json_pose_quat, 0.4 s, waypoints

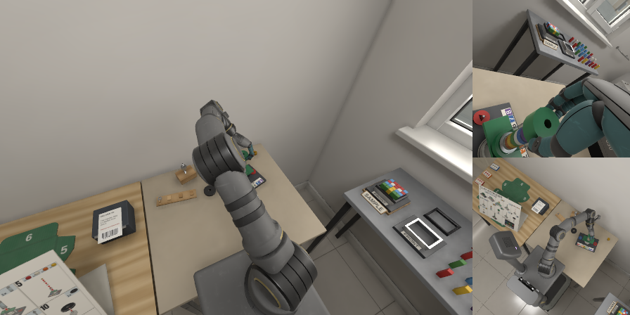R 485 -112 184, 0 -4 -100, -71 -70 3, 34, tips 13 14 105, 18 62 106, 3 60 105. Base. Camera 12 127 749, 62 -27 -74, -40 -92 0
{"arm": {"position": [0.485, -0.112, 0.184], "rotation": [0.020, 0.922, -0.388, 0.007], "gripper": 0.034, "thumb": [0.013, 0.014, 0.105], "index": [0.018, 0.062, 0.106], "middle": [0.003, 0.060, 0.105]}, "base": [0.000, 0.000, 0.000]}

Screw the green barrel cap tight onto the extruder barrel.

{"arm": {"position": [0.486, -0.112, 0.182], "rotation": [0.018, 0.950, -0.311, 0.007], "gripper": 0.040, "thumb": [0.013, 0.011, 0.105], "index": [0.018, 0.065, 0.106], "middle": [0.003, 0.064, 0.104]}}
